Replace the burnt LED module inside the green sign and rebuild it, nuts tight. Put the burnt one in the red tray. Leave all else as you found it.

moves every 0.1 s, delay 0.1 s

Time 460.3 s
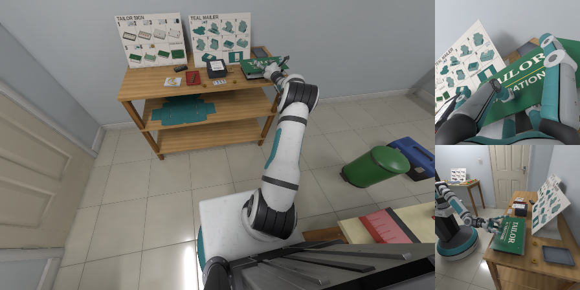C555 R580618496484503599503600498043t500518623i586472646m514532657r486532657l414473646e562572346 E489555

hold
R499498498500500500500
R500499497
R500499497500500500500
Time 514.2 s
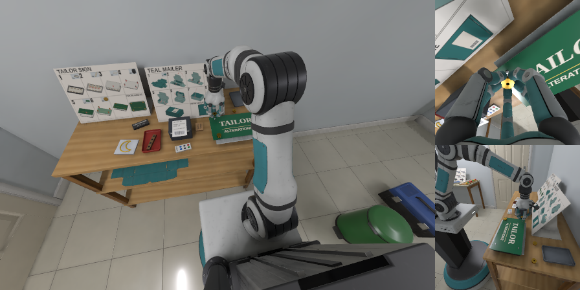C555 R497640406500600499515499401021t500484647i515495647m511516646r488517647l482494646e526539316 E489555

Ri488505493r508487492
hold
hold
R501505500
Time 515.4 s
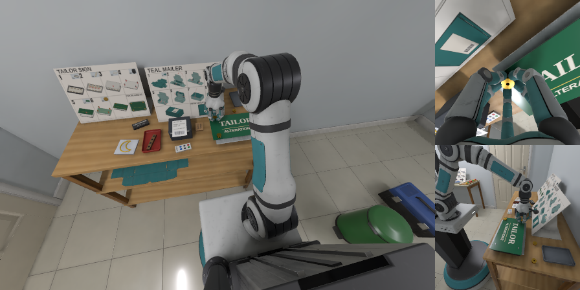C555 R497648406500600500511500401021t500484647i516495647m511516646r488516647l482495646e525541319 E489555

R501499499500541500500
R501499499500550500500
R500499498500551500500
R500499498500551500500
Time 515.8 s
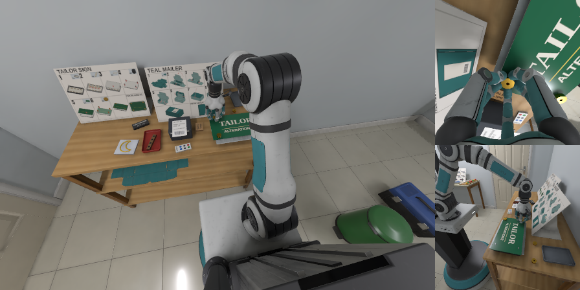C555 R497648406500600500455500411021t500484647i516495647m512516646r489517647l482495646e525541319 E489555

R500499499500551500500
R500499499500551500500
R500499499501551500500t499510495m492491494l508503496
R499499499501551500500
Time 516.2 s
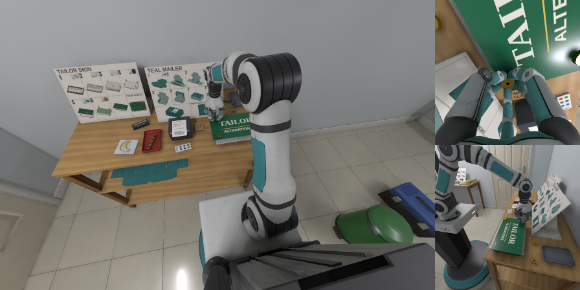C555 R497648406500600500405500467021t500484647i516494647m512516646r489516647l482495646e525541319 E489555

R499499499500551501500
R499500499500551501500
R500500500500551500500t499510494m492492494r508486491
R500499500500551500500
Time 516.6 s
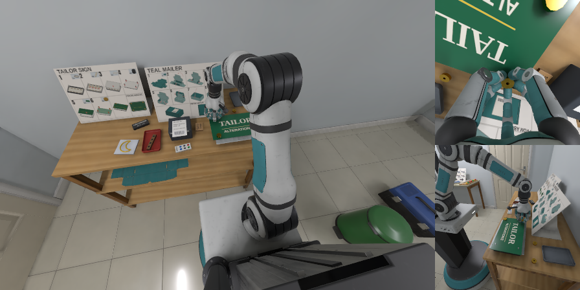C555 R497648406500600500409500542021t500484647i516494647m512516646r489516647l482494646e525540318 E489555

R500499500500552500500
R500499500500552500500
R501499500501551500500
R501499500501551501500
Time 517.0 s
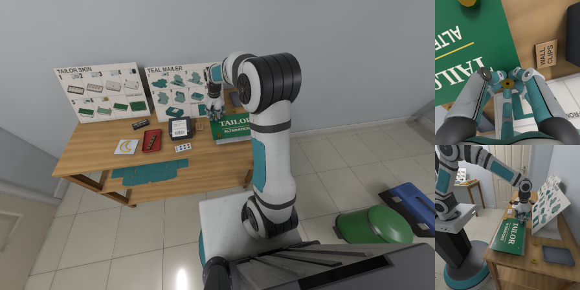C555 R496648405501600500474500597021t500484646i516494647m511516646r488516646l482494646e525540318 E489555

R501499500500551501500
R501499500500551500500
R502499500500551500500
R502499500500551500500
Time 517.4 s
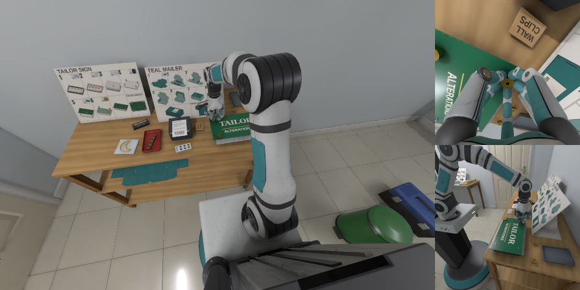C555 R496648406500600500540500592021t500484646i516494647m511516646r488516646l482494646e525541318 E489555

R502499500500551500500
R502499499500551500500
R502499499500552500500
R502499499500552500500
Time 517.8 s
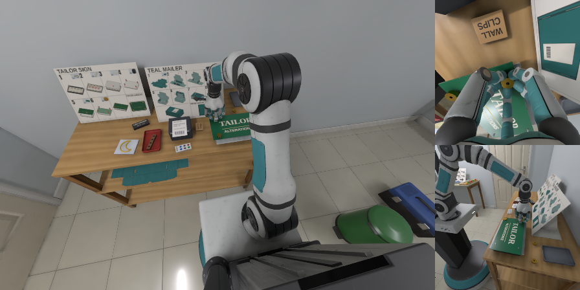C555 R496648406500600500596500529021t500484646i516494647m511516646r488516646l482494646e525541318 E489555

R502500499500551500500t499510495i488507493m493492495
R502500498500551500500
R502499498500551500500
R502499498500551500500
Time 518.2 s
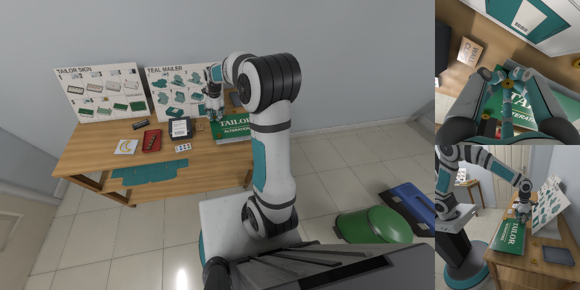C555 R496648406500600500593500463021t500483647i516494647m511516646r488516646l482494646e525541318 E489555

R502500498500551500500
R502500498500545500500
R501499498500526500500t499511495
hold
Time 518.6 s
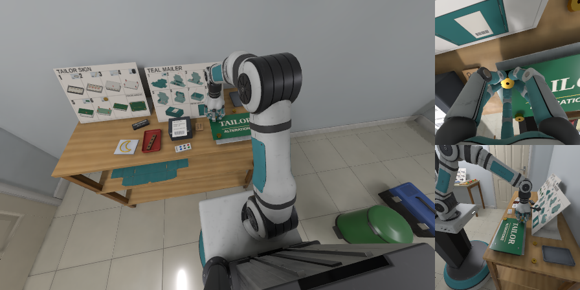C555 R496648406500600500548501412021t500483647i516494647m511516646r488515646l482494646e525541318 E489555

hold
Rt499510495i489506494m495493496r507488493
R501500497499498500500t500504497i495503497m498497498r503494497l503502498
Rt500499500i500500499m499500500r500500501l499500500
R501500498499494500500i501500500m500501500r500501500
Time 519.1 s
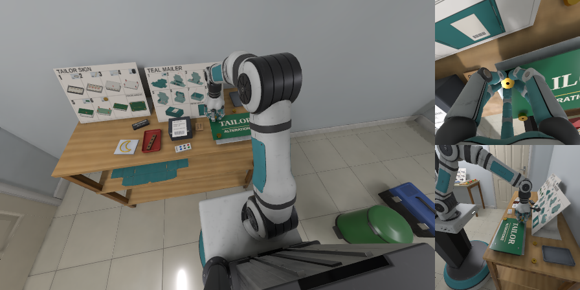C555 R496648406500600500547500412022t500483647i517494647m512516646r488515646l482493646e525541318 E489555

R501500498500476500500m500501500r500501500l499500500
R501500498500457500500t500500499m500501500r499501500
R501500498500447500500t500499500i501500500m501502500r499502500l498500500
R501500499500445500500t500494499i506498499m503505500r497505500l495499500
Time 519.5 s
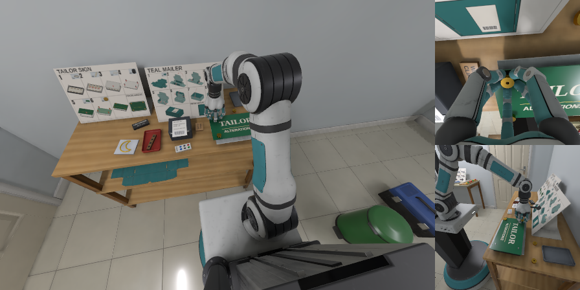C555 R496648406500600500573500432025t500480648i518494647m512517646r487517647l481493646e525541318 E489555

R501499499500446500500t500492499i507496499m504505500r497505500l494498500
R501498499500447500500i506497499l496499500
R501499499500447500500t500498500i503499500m501501500r499501500
R501499500500448500500
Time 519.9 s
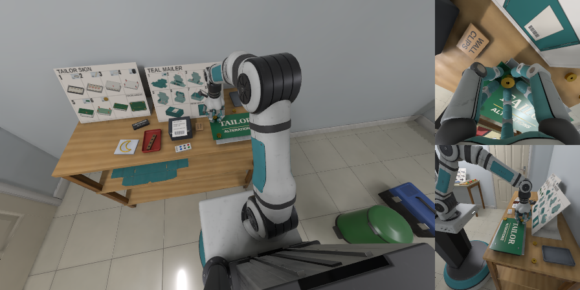C555 R496648406500600500600500506037t500473646i525492646m515522646r485521647l476492646e525541318 E489555

R501499500500449500500i499501500
R501499499500449500500
R501499499500449500500i499500500
R501499499500449500500
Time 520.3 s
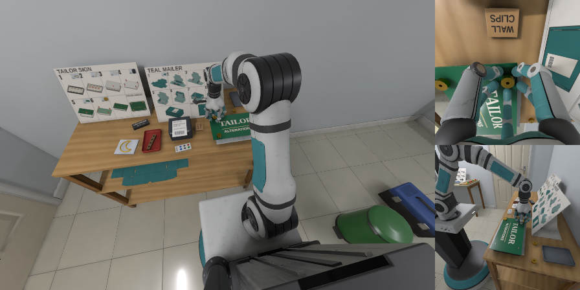C555 R496648406501600500567500574037t500474647i525492646m516522646r484521647l475492646e525541318 E489555

R501499500500449500500
R501499500500449500500
R501499499500449500500
R501499499500449500500
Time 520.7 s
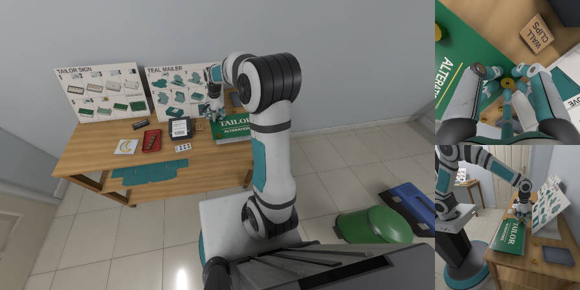C555 R496648406501600500487500599037t500474647i525492646m515522646r484521647l475492646e525540318 E489555

R501499499500449500500
R501499499500449500500
R501499499500449500500
R501499500500449500500
